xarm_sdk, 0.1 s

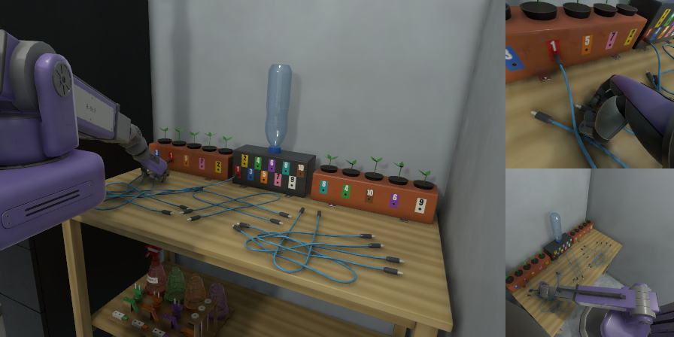R 685 222 3, 23 41 -88, 61 -77 -19, 0, tips 18 33 104, 19 60 104, 6 36 87, -9 31 78, -18 32 70. Base. Camera -312 -573 444, 89 35 -30, 38 -92 5
arm.set_servo_cartesian([684.6, 222.0, 2.9, -167.9, -25.3, 33.3])
arm.set_gripper_position(0)
arm.move_thumb(17.6, 33.4, 104.4)
arm.move_index(18.6, 60.4, 104.1)
arm.move_middle(6.5, 36.0, 86.7)
arm.move_ring(-8.8, 31.4, 78.3)
arm.move_little(-18.0, 32.0, 70.0)
base.move(0.0, 0.0, 0.0)

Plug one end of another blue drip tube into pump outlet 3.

arm.set_servo_cartesian([690.6, 212.9, 0.9, -173.0, -25.6, 33.0])
arm.set_gripper_position(4)
arm.move_thumb(17.6, 35.2, 102.9)
arm.move_index(19.0, 58.4, 103.1)
arm.move_middle(6.4, 36.0, 85.7)
arm.move_ring(-8.9, 31.4, 77.0)
arm.move_little(-18.1, 32.0, 71.0)
base.move(0.1, 0.1, 0.0)
